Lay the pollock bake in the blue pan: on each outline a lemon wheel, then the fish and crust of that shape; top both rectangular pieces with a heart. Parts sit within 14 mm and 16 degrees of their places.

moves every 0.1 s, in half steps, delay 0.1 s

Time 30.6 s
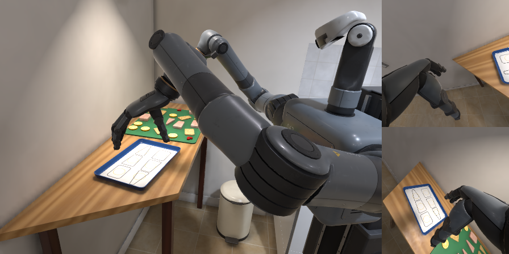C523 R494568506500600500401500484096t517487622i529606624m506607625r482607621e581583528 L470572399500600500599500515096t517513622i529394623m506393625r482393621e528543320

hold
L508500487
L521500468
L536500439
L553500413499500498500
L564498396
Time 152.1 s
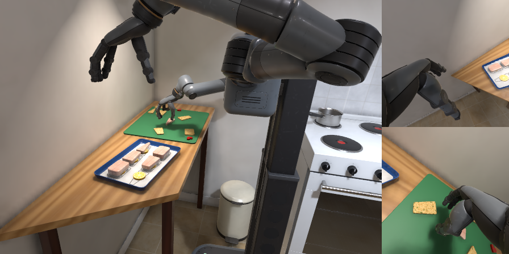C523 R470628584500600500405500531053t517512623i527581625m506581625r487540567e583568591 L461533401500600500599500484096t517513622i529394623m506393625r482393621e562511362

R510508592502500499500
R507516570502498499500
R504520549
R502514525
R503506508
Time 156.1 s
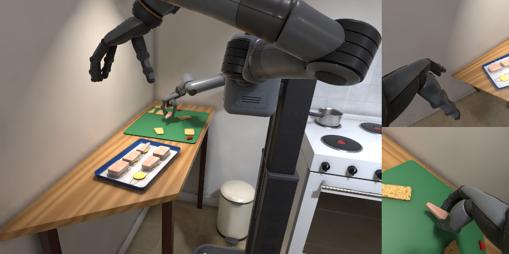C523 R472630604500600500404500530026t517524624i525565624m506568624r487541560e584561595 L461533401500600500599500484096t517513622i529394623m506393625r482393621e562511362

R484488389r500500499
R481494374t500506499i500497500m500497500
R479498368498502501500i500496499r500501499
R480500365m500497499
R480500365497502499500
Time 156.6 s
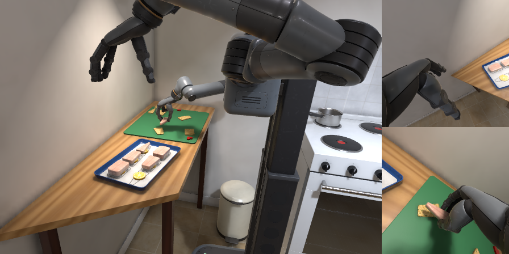C523 R468628574500600500405500532026t517524624i525564625m506568625r487542559e580573589 L461533401500600500599500484096t517513622i529394623m506393625r482393621e562511361

R479498363e444562460
R479498363500502500500e438560453
R481500363500502500500e435558444
R481500363e431556434
R480500365e430550429
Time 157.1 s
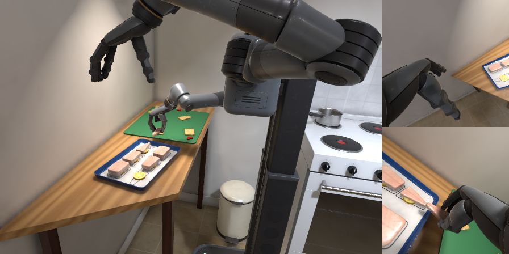C523 R463628541500600500406500534026t517524624i525564624m506568624r487542559e566590577 L461533401500600500599500484096t517513622i529394623m506393625r482393621e562511362

R480500365497502499500e429542422
R479500363e429534414
R480500365500502500500e430526412
R482500365500502500500e433518409
R482500367e439508407
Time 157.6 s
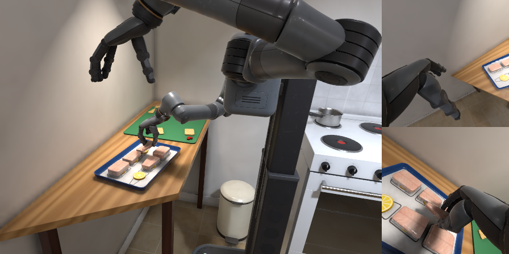C523 R457628501500600500407500536026t517524624i525564624m506568624r487542559e546600555 L461533401500600500599500484096t517513622i529394623m506393625r482393621e562511362

R482506373498502501500e446500409
R483514381e452494413
R487530405e466492431
R491542429e479492450
R496546463e492496475
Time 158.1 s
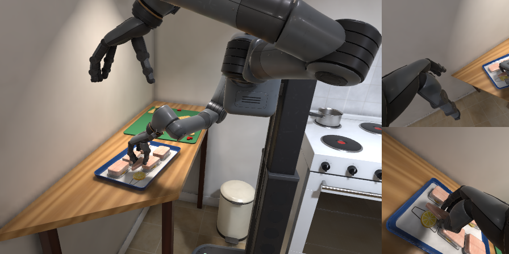C523 R452633470500600500407500537026t517524624i525564624m506568624r487542559e533600532 L461533401500600500599500484096t517513622i529394623m506393625r482393621e562511362

R501542489
R503530503t501508499m500497500r500500499
R501516504
R499506503
hold
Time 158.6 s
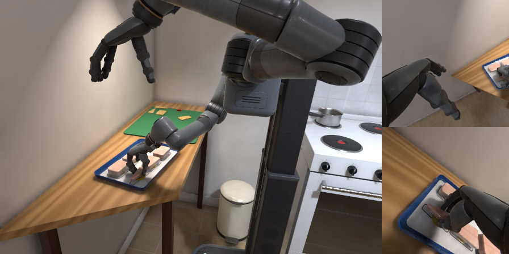C523 R452641467500600500407500537024t517525624i525564624m506567625r487542558e532600529 L461533401500600500599500484096t517513622i529394623m506393625r482393621e562511362

R500502500500502500500
hold
R501500502
R501500502502500499500t500505499i500498500
Rt500502500i500499500m500499500
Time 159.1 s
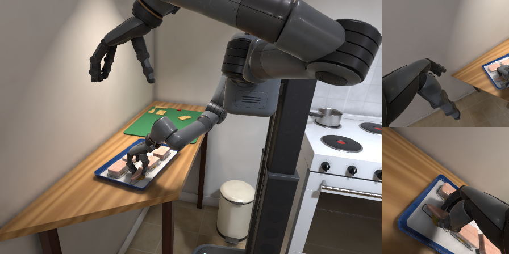C523 R452641467500600500407500537024t517525624i525564624m506567625r487542558e532600529 L461533401500600500599500484096t517513622i529394623m506393625r482393621e562511362

R500498500t500499500i500501500m500501500
R500496500t500499500
R500496500t500498500i500502500m500502500
R500496500t500498500i500503500m500503500
R500492500t500496500i500504500m500504500
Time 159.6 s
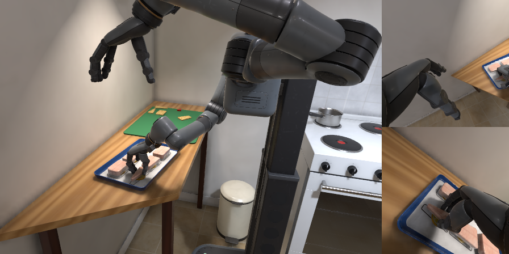C523 R452640467500600500407500537028t517523624i525566625m506569625r487542558e532600529 L461533401500600500599500484096t517513622i529394623m506393625r482393621e562511362

R500474500t500498500i500505500r500499503
R500458500m500501500r500499505
R498454501t500501499r500498506e482494508
R498460501i500501500r500499505e470490517
R500476500t500501500r500499504e479494511
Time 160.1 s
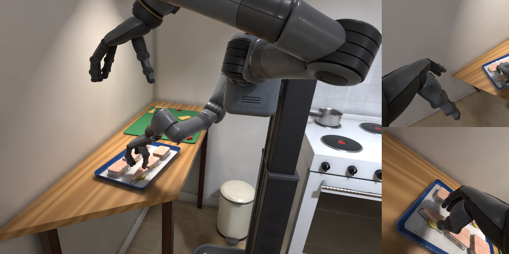C523 R452632467500600500407500537034t517521624i526571625m506572625r487541563e530599529 L461533401500600500599500484096t517513622i529394623m506393625r482393621e562511362

hold
R500498500
hold
hold
Rt500496500i501505501m500496498
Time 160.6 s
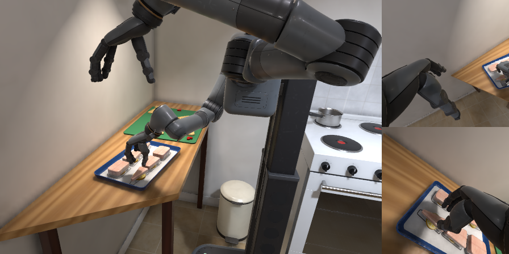C523 R452630467500600500407500538034t517522624i526572625m506572625r487540566e527598530 L461533401500600500599500484096t517513622i529394623m506393625r482393621e562511362

Rt500486501i502516502m500483487
Rt500474500i502523501m500474469
Rt500471498i503527498m500477461
Rt500478497i502519497m500489469
Rm500498481
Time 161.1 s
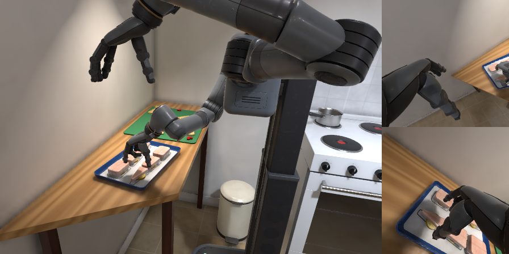C523 R452630467500600500407500538061t517494624i528600625m506544589r487540566e527598530 L461533401500600500599500484096t517513622i529394623m506393625r482393621e562511362

Rm500500491
Rm500500495
R499500504t500502501i499493502
R499494523t500508502i499488502
R497488547t500511502i499485500
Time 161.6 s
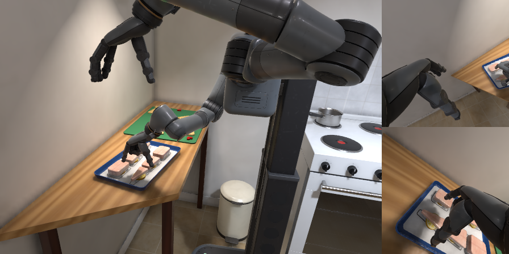C523 R452630468500600500407500537068t517488622i529602625m506544575r487540566e528599531 L461533401500600500599500484096t517513622i529394623m506393625r482393621e562511362

R495488580t500511501i499490498
R493494606500502500500t500511498i499491492
R493498623t500510493i499489486e532500582
R491500630500504500500t500511487i499489486e536494587
R491500630t500511486i499490491e538490582
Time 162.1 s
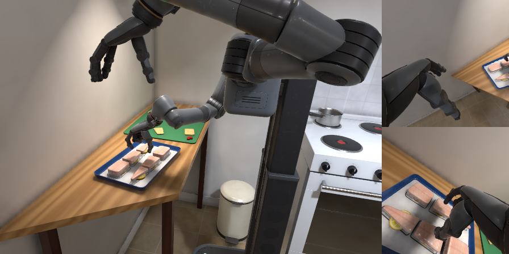C523 R450627493500600500408500538039t517507620i527580615m506544575r487540566e534600546 L461533401500600500599500484096t517513622i529394623m506393625r482393621e562511362

R492502632t500510490i499491497e541488579
R491500630500502500500t500511495i499495499e541482573
R493500629500504500500t500506499i500499500e542478568
R494500631t501501499i500496499m500500498r500500499e541474564
R492502632502504499500t500499500i500498500m500500499r500500501e538470561
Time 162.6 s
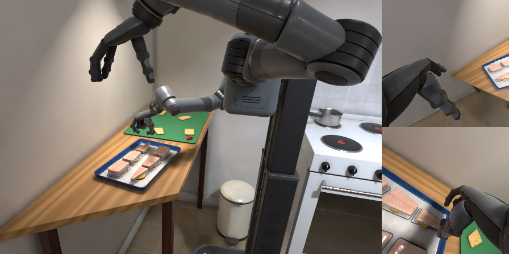C523 R448627528500600499409500541020t517521608i526571609m506544575r487540566e545596567 L461533401500600500599500484096t517513622i529394623m506393625r482393621e562511362

R492500632t500502500
R492500632t500504500m500500501r500500501
R491500630501502502500t500501500i500498500
R491500630501504502500t500501500i500500501
R493502629t500501500i500499500r500500499e518464540
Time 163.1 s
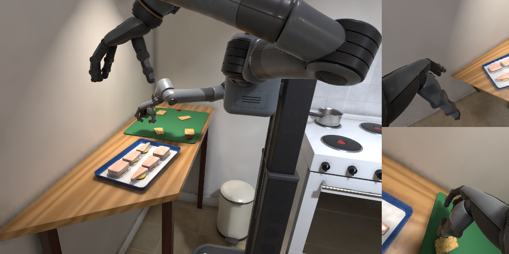C523 R446627563500600500409500542017t518523608i526568609m506544575r487540567e554587581 L461533401500600500599500484096t517513622i529394623m506393625r482393621e562511362

R492502632502502499500i500501500r500501500e513462540
R492500632502504499500e507464533
R492500632e503466528
R492500632e496468527
R493500629501502502500r500499500e489470525
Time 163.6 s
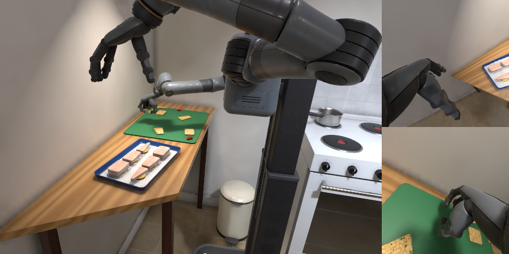C523 R444627599501600500410501544016t518524608i526568609m506544575r487541567e557578591 L461533401500600500599500484096t517513622i529394623m506393625r482393621e562511362

R493500629501504502500
R491500630
R492504627502502499500
R493506623502502499500
R493516606
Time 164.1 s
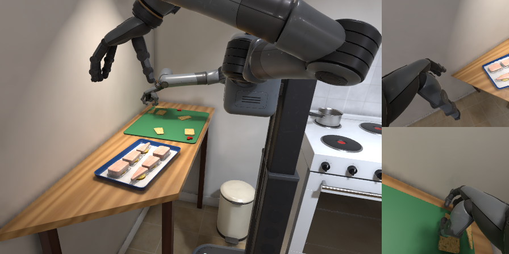C523 R441628633501600500411501546016t518524608i526569609m506544575r487540567e551570596 L461533401500600500599500484096t517513622i529394623m506393625r482393621e562511362

R496526588503504501500
R497538560
R498540532
R499528511
hold
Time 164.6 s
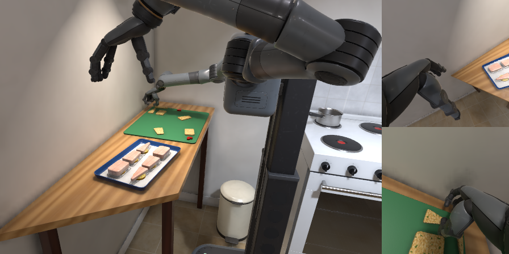C523 R440636651500600500412500548016t518524608i526569609m506544575r487540567e538569595 L461533401500600500599500484096t517513622i529394623m506393625r482393621e562511362

hold
hold
R504522501500502500500
R509544503
R507548502500502500500
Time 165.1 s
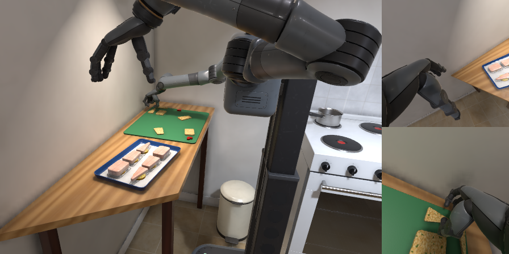C523 R441638651500600500412500548016t518524608i526569609m506544575r487540567e537570594 L461533401500600500599500484096t517513622i529394623m506393625r482393621e562511362

R502536499
R500522500
R502514499
hold
hold
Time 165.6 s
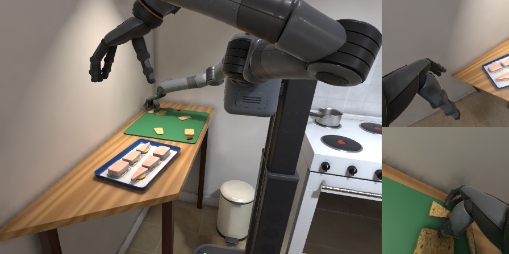C523 R441645651500600500413500549016t517524607i526569609m506544575r487540567e534572592 L461533401500600500599500484096t517513622i529394623m506393625r482393621e562511362

hold
hold
Rt500502501i500498501
Rt500505501i500496501
hold
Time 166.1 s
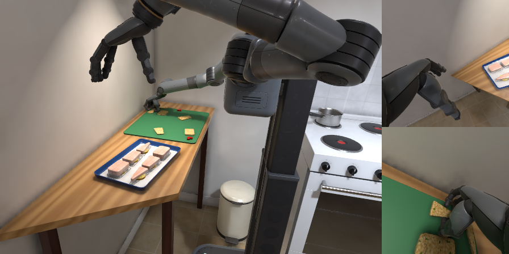C523 R441646651500600500413500549014t518525607i526567609m506544575r487540567e534572591 L461533401500600500599500484096t517513622i529394623m506393625r482393621e562511362

Ri500495500
Rt500499499i500499499
Rt500501499i500497499m500500497r500500498
Rr500500497
R502502499t500503499m500500497
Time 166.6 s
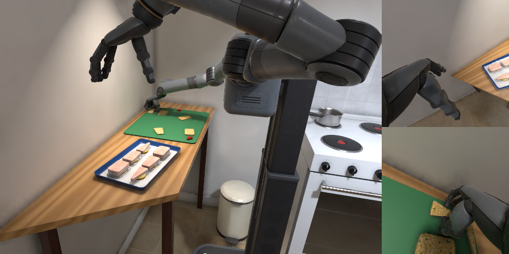C523 R441646651499600500413499549011t518527607i526564608m506544573r487540566e534572591 L461533401500600500599500484096t517513622i529394623m506393625r482393621e562511362

R502498499i500497499m500500497r500500497
R503488501
R501476502m500500497r500500497
R500456500t500501500i500498499m500500497
R499446498i500498500r500501498
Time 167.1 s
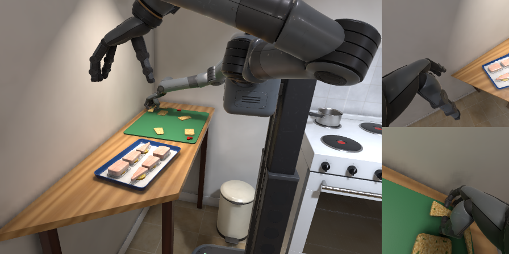C523 R442642651500600500413500549010t517528607i526564608m506544569r487540562e536572592 L461533401500600500599500484096t517513622i529394623m506393625r482393621e562511362

R500460500m500500499
Rm500500501r500501500
hold
hold
hold
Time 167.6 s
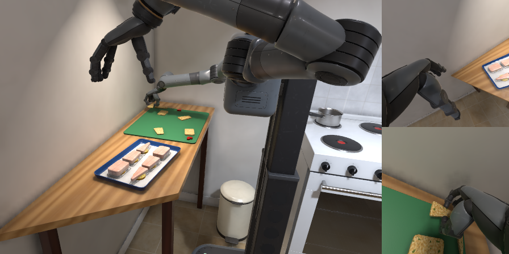C523 R442636651500600500413500549010t517528607i526564609m506544568r487541561e539569595 L461533401500600500599500484096t517513622i529394623m506393625r482393621e562511362

R501490478
R504482454500502500500
R507484426
R507490401497504499500e552512499
R507496384497504499500
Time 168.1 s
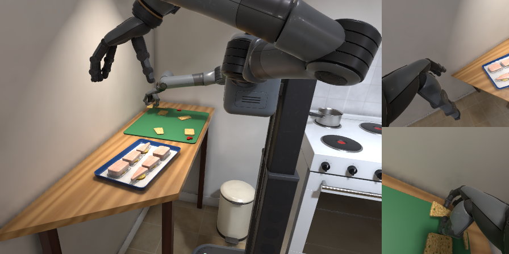C523 R442633640500600500413500550010t517528607i526564609m506544569r487541561e546571595 L461533401500600500599500484096t517513622i529394623m506393625r482393621e562511362

R507498377500504500500t501502500i500496499
R508500373500504500500i500496498m500500499
R508500373497504499500t501503499i500495498m500500498r500501499
R508500373497504499500t501504498r500501498
R506500375500504500500m500500498
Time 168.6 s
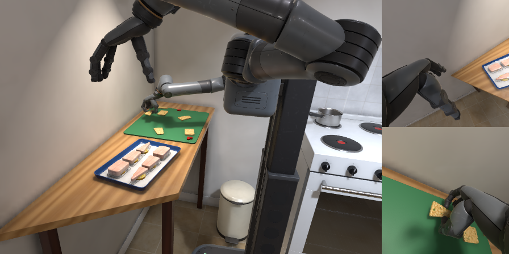C523 R444632606500600500416500554010t517527608i525563609m506544567r487542560e556578591 L461533401500600500599500484096t517513622i529394623m506393625r482393621e561511361

R508500373499504498500t501504499e502530468
R506498375497504499500r500500499e494528468
R506500373498504501500e488532464
R506502373500504500500e484536459
R506500375499504498500e478534455
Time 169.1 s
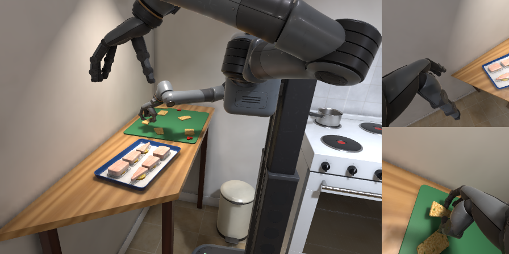C523 R446633572500600500418500558010t517527608i525563609m506544566r487542558e557587581 L461533401500600500599500484096t517513622i529394623m506393625r482393621e562511362

R508500373499506498500e475534450
R508500373e471532446
R508500375500504500500e468530443
R507502382500504500500e468526441
R507508394499504498500e471522444
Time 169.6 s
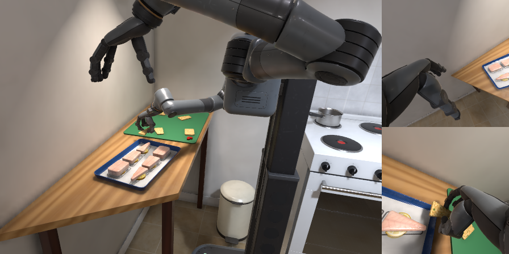C523 R449632539500600500421499561010t517527608i525563609m506544566r487542558e550596568 L461533401500600500599500484096t517513622i529394623m506393625r482393621e562511362

R505516410e477516451
R506526430497502499500e485512461
R502532463
R502536487i500497499
R502526499t500503499i500498499m500500501r500500501
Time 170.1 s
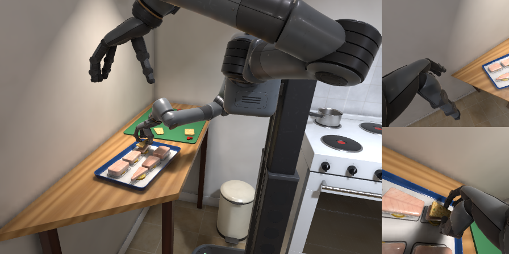C523 R450638521500600500422501563010t517527608i525563609m506544566r487542558e544600556 L461533401500600500599500484096t517513622i529394623m506393625r482393621e562511362

R503514501500500500500r500500502
R500506500m500500502r500499502
hold
hold
hold
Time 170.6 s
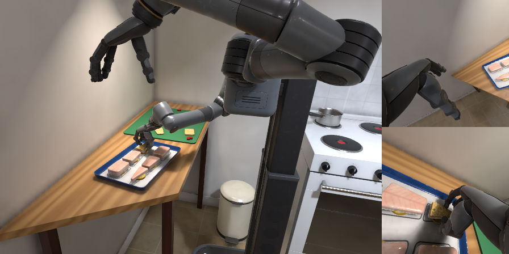C523 R450642520500600500422501563010t517528608i525564609m506544568r487541560e545600556 L461533401500600500599500484096t517513622i529394623m506393625r482393621e562511362

R501498502t501502499
R501496502t500501500i500499500
R500496500t500499500i500501500
R500496500t500498500i500501500
R500496500t500498500i500502500
R500492500t500497500i500503500
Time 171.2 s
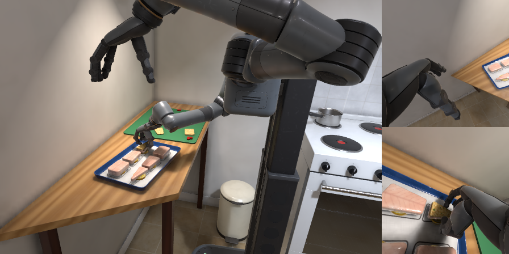C523 R450641521500600500422501563012t517526608i526565609m506544568r487541560e545600556 L461533401500600500599500484096t517513622i529394623m506393625r482393621e562511362

R500470500t500494500i501506500m500500501r500500501
R501448508500496500500t500490500i501511500m500500504r500499503
R507442546500480500500t500490502i501511502m500500505r500499505
R515450588500462500500m500500505e544468593
R523468619500450500500r500500503e568444621
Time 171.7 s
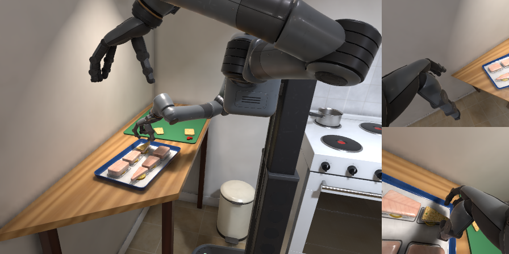C523 R450632524501600500419501558027t517516608i527576609m506544571r487540563e546599560 L461533401500600500599500484096t517513622i529394623m506393625r482393621e562511362

R526484633498442501500m500500502r500500502
R526496635499440503500
R526504626499442503500
R523512612500448500500
R518520597500458500500
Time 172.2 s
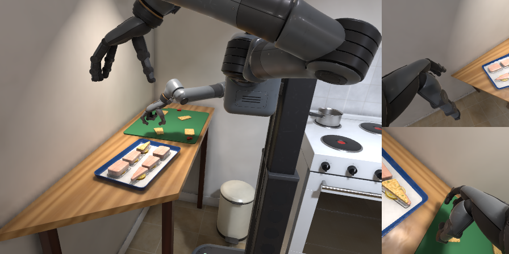C523 R456628554500600500401500515032t517513610i527579611m506544575r487540566e566578589 L461533402500600500599500484096t517513622i529394623m506393625r482393621e562511362

R512532568499472503500
R508538542499482503500
R505528520500492500500
R502510506
hold
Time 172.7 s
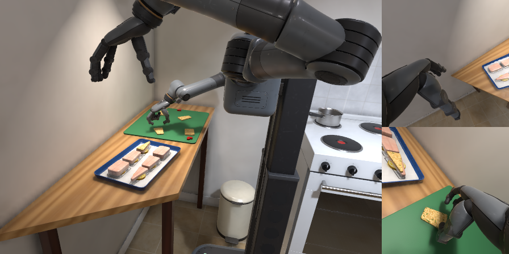C523 R460635574500600500401500485032t517513610i527579611m506544575r487540567e569564598 L461533401500600500599500484096t517513622i529394623m506393625r482393621e562511362

hold
R502524499
R506546500
R504548501
R503536501
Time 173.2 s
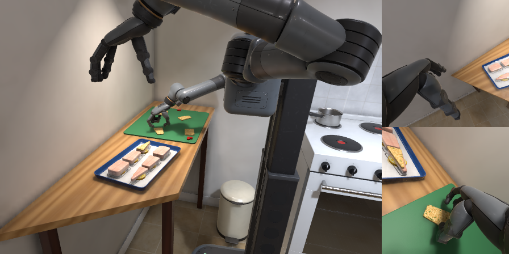C523 R460640574500600500401500485032t517513610i527579611m506544575r487540567e569567597 L461533401500600500599500484096t517513622i529394623m506393625r482393621e562511362

R500522500
R499512498
R500504500
hold
Ri500501500
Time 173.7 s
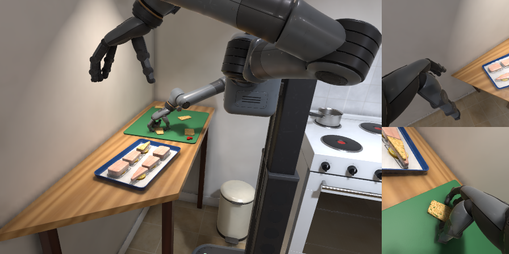C523 R461646574500600500401500485032t517513610i527579611m506544575r487540567e569570595 L461533401500600500599500484096t517513622i529394623m506393625r482393621e562511362

R500502500t501500500
Rt501502498i500498498
Rt501505498i500495498
hold
Rt500504499i500495500
Rt500504500i500495500
Rt500501500i500499500
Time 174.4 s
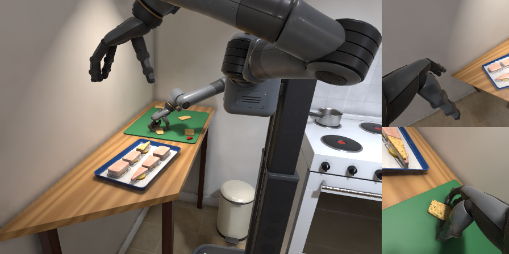C523 R461646574500600500401500485025t518518608i526574609m506544575r487540567e569570595 L461533401500600500599500484096t517513622i529394623m506393625r482393621e562511362

Rt500503499i500497498m500500497r500500497
Ri500498499
Rt500504499i500496499m500500497r500500497
R500498500m500500497r500500497
R500494500m500500497r500500497
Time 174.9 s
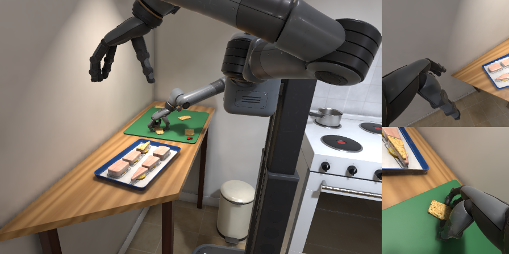C523 R461646574500600500401500485023t517519607i526573609m506544571r487540563e569570595 L461533401500600500599500484096t517513622i529394623m506393625r482393621e562511362

R500486500t501504499i500496499m500500497r500500497
R500476500m500500497r500500497
R500458500
R500446500m500500497r500501498
R500462500
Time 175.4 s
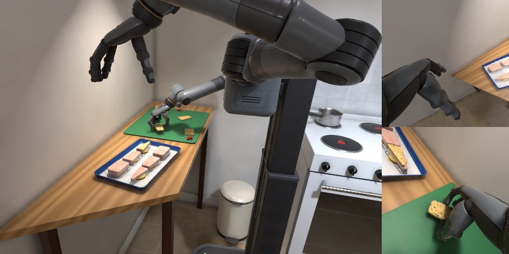C523 R460639574500600500401500485023t517519607i526573609m506544567r487540559e569567596 L461533401500600500599500484096t517513622i529394623m506393625r482393621e562511362

R500486500
hold
hold
R501492478500504500500
R500482451500510500500
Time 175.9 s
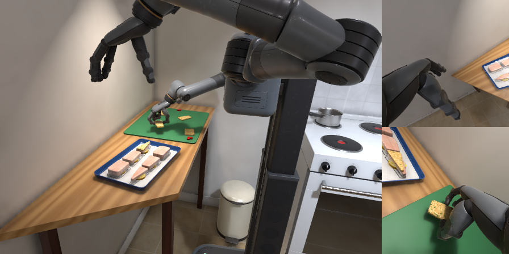C523 R460635574500600500401500486023t517519607i526573609m506544565r487541558e570564598 L461533401500600500599500484096t517513622i529394623m506393625r482393621e562511362

R502482417500520500500
R503488389501526497500e493578448
R501492371502530499500e481588432
R498496363500532500500e471590419
R500498363500532500500
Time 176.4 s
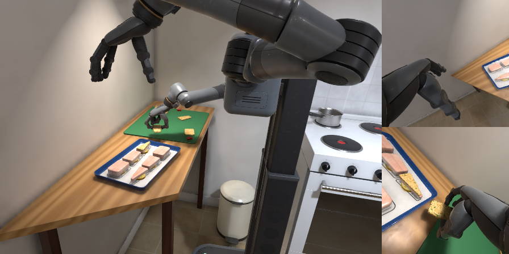C523 R461632547500600500400500507023t517519607i526573609m506544565r487541558e569580587 L461533401500600500599500484096t517513622i529394623m506393625r482393621e562511362

R501498365500532500500
R503498364500532500500
R501500365502532499500e447552393
R502502368502530499500e445538394
R501504377500528500500e449526399
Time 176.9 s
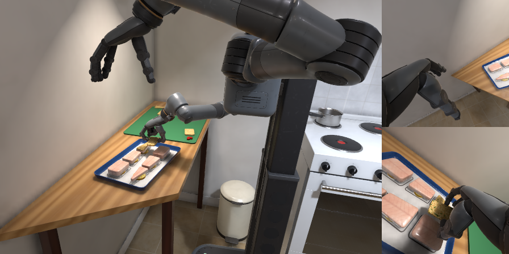C523 R461632511500600500407500537023t517519607i526573609m506544565r487541558e557599560 L461533401500600500599500484096t517513622i529394623m506393625r482393621e562511362

R502512394499524498500e448512427
R502520417499518498500e453502448
R500532456500510500500e478500472
R501538485498504501500e499502490
R502530499e504502501
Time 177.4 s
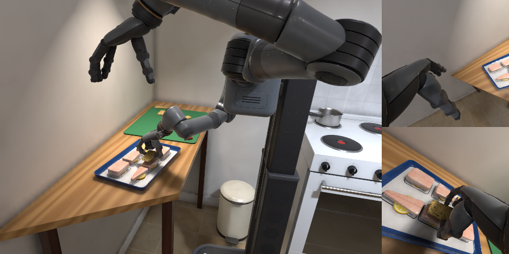C523 R461638489500600501415500553023t517519607i526573609m506544565r487541558e545603541 L461533401500600500599500484096t517513622i529394623m506393625r482393621e562511362

R503514501e503500501
R503506501
R500502500
hold
hold
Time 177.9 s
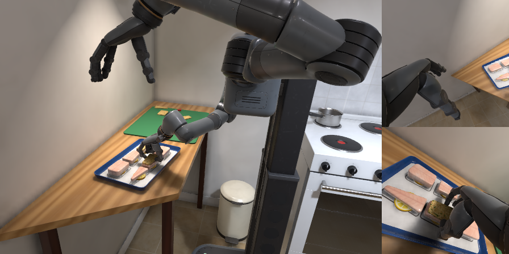C523 R462641489500600500415500552023t517519607i526573609m506544565r487541558e546603542 L461533401500600500599500484096t517513622i529394623m506393625r482393621e562511362

Rt501502500i500497499r500501500
R500496500t500501500i500499500
Rt500499500i500501500r500499500
R500496500i500501500r500499500
R501496502t500498500i500502500
R501490502t500497500i500502500
